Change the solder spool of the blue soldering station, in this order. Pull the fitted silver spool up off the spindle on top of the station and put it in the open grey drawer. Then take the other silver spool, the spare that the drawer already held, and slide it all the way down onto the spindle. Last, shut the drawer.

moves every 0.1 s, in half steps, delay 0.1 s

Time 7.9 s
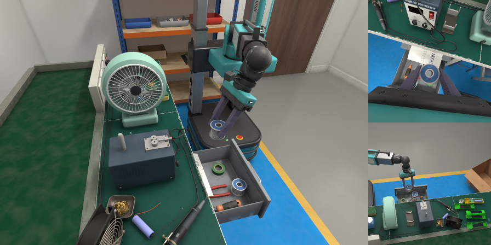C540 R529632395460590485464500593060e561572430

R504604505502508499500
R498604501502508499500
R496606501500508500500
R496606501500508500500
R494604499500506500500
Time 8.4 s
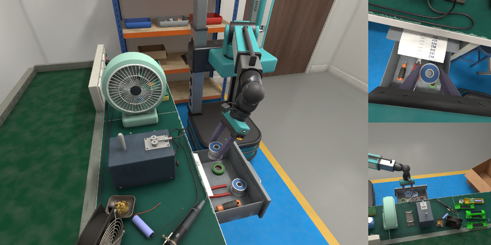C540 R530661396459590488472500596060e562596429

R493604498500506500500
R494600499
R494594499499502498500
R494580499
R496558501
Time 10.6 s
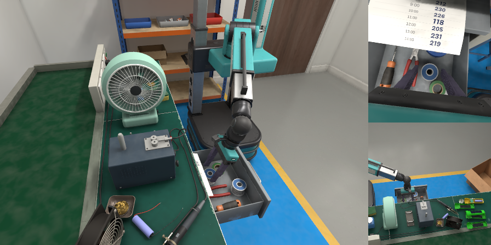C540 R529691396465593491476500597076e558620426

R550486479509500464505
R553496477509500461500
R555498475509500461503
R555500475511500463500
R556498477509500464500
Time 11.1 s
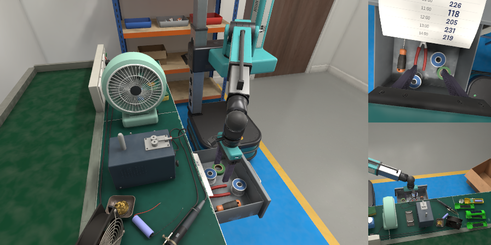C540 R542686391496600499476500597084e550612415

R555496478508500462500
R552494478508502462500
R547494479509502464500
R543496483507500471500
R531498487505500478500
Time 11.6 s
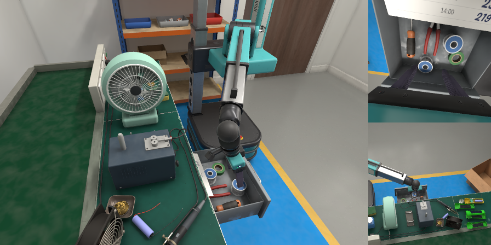C540 R556684385529595507477500597084e542614404

R518498493503500487500
R507500496501500494500
hold
hold
hold
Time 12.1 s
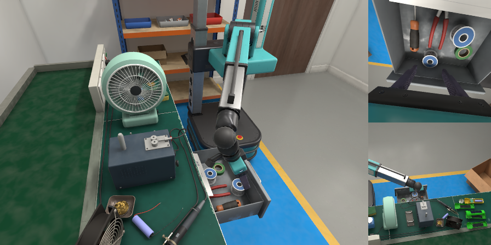C540 R561684383539591509476500597084e539616400

R503516500
R507536499
R510554500
R510562500
R507556499
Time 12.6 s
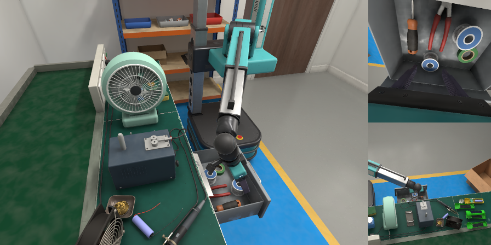C540 R562693383539591509477500597084e540622400

R503542500500500500460
R500524500500500500460
R500508500500500500460
hold
hold
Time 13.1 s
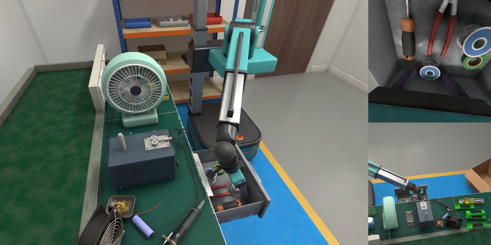C540 R563701383539591509477500597084e541630400

R500500500
R500500500500500500460
R500500500500500500460
R500500500500500500490
R500500500500500500490
R500500500500500500490
hold
R500498500
R500484500
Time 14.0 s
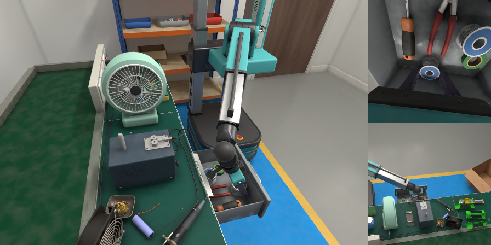C540 R563701383539591509477500597060e541630400

R500464500
R499438498
R496418498
R494414499
R494422499
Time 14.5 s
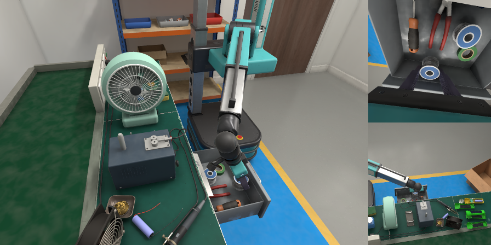C540 R562685382539592509477500597060e541616400

R497440500
R497460500
R499480498
hold
R500496500
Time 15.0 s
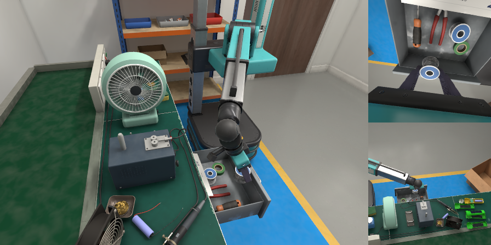C540 R562676382539591509477500597060e540609400

hold
R500494500
R497478500500506500500
R495458497500514500500
R492430496500524500500
R491410495500532500500
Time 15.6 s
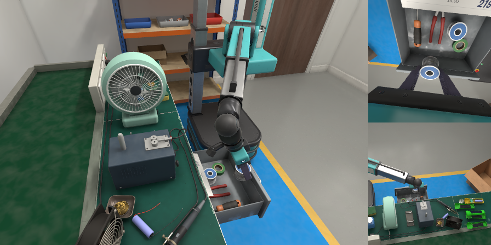C540 R561670382540592506484500599060e540605401

R488396492500536500500
R486390493500538500500
R486388493500538500500
R486388493499538498500
R484390490499538498500
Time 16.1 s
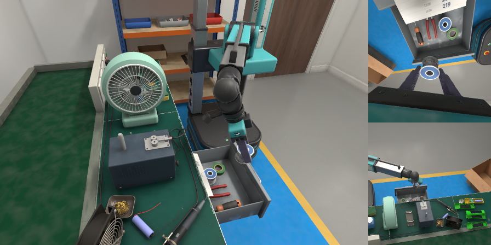C540 R557639380539592491521500598060e537576410

R481390490502538499500
R477394491500538500500
R471400490500540500500
R464408488499540498500
R457414486499538498500
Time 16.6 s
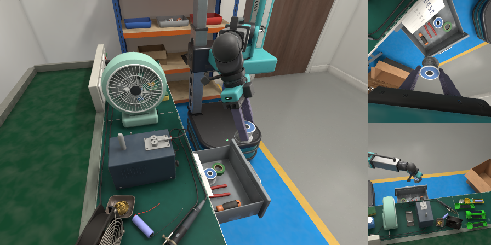C540 R551614377534592479552500585060e535557415

R448422484500538500500
R441430482500538500500
R431438479500538500500
R422444479498540501500
R413452476498540501500
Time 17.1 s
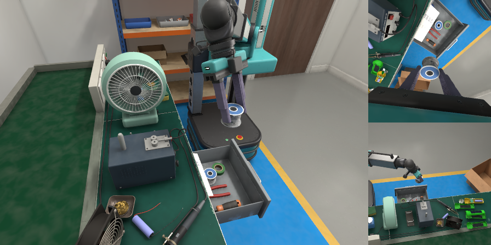C540 R535595373525591468579499562060e527540417

R404460475500538500500
R395472473500538500500
R390480471498538501500
R388490471498534501500
R386496472500532500500
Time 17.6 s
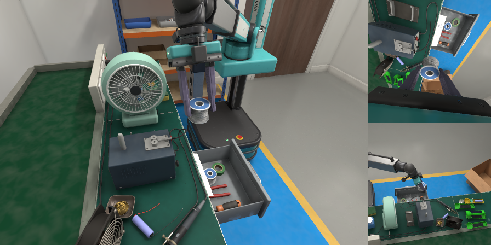C540 R508587365512591461595500530060e512532414

R388500471500532500500
R387500474498532501500
R387498474498532501500
R387498474498532501500
R395500473501530502500
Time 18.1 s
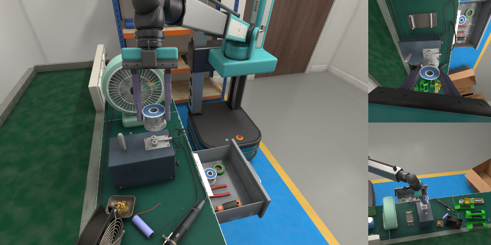C540 R477588358501591459600499501060e491532407

R406500477501526502500
R426498483498520501500
R448496491498514501500
R473496496498508501500
R492496496
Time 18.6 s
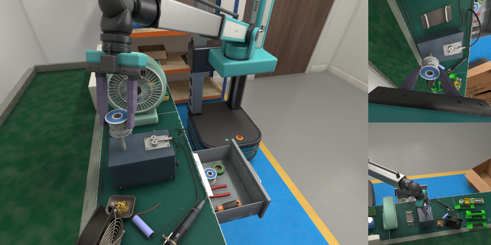C540 R457588353492591460598500481060e476532401

hold
hold
hold
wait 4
R501508502
R501520502
